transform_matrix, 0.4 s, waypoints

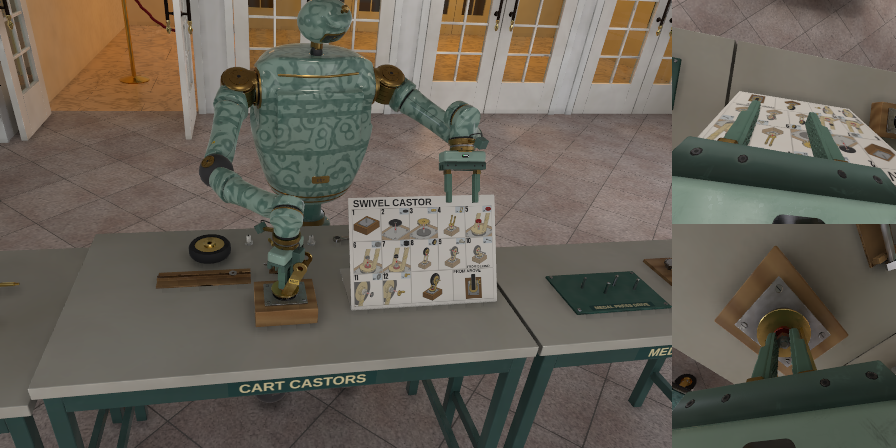R 547 -205 91, -3 -1 -100, -78 62 2, 16. L 568 259 301, 49 -10 -86, -19 -98 0, 60. Base. Camera 1600 -437 902, -82 28 -50, 29 95 6
right matrix: -0.622 -0.782 -0.030 0.547 -0.782 0.623 -0.012 -0.205 0.028 0.016 -0.999 0.091; gripper: 0.016
left matrix: 0.849 -0.189 0.493 0.568 -0.162 -0.982 -0.096 0.259 0.502 0.002 -0.865 0.301; gripper: 0.060
base: 0.000 0.000 0.000

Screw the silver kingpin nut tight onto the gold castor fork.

right matrix: -0.999 0.047 -0.025 0.550 0.048 0.999 -0.012 -0.204 0.024 -0.013 -1.000 0.091; gripper: 0.008
left matrix: 0.850 -0.189 0.492 0.569 -0.162 -0.982 -0.097 0.260 0.501 0.003 -0.865 0.300
